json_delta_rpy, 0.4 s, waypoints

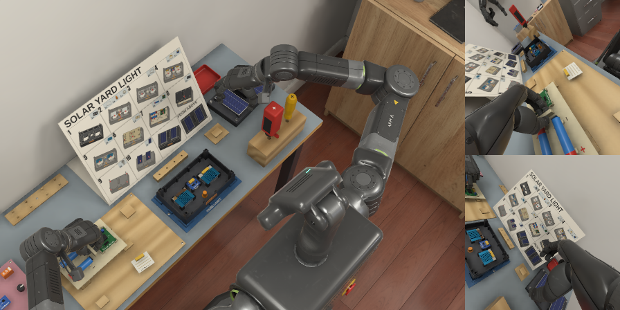R 447 -280 1046, -1 0 -100, 91 42 -1, 66, tips 15 6 124, 24 88 125, 6 88 125, -10 40 66, -21 40 59. L 473 241 863, 4 0 -100, 0 100 0, 3, tips 15 -39 124, 24 -57 125, 6 -57 125, -10 -42 56, -22 -42 51. Base. Camera -116 462 2347, 30 -41 -86, -73 -68 6

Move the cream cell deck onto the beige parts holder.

{"right": {"position": {"x": -0.2, "y": -0.3, "z": -0.1}, "thumb": {"thumb_x": -0.1, "thumb_y": 0.1, "thumb_z": 0.0}, "index": {"index_x": 0.0, "index_y": 0.6, "index_z": 0.0}, "middle": {"middle_x": 0.0, "middle_y": -0.2, "middle_z": 0.0}, "ring": {"ring_x": 0.0, "ring_y": 0.0, "ring_z": -0.6}, "little": {"little_x": 0.3, "little_y": 0.0, "little_z": 0.0}}, "left": {"position": {"x": 0.0, "y": -0.5, "z": -6.9}, "rotation": {"roll": 0.2, "pitch": -0.1, "yaw": 0.1}, "grip": 0.00, "thumb": {"thumb_x": 2.1, "thumb_y": -17.5, "thumb_z": -6.7}, "index": {"index_x": -1.4, "index_y": 6.8, "index_z": -2.2}, "middle": {"middle_x": -0.5, "middle_y": 9.0, "middle_z": -4.2}, "ring": {"ring_x": -0.1, "ring_y": -0.2, "ring_z": -0.1}, "little": {"little_x": 0.5, "little_y": 0.4, "little_z": 0.2}}, "base": {"forward": 0.2, "left": -0.1, "turn_left": 0.0}}
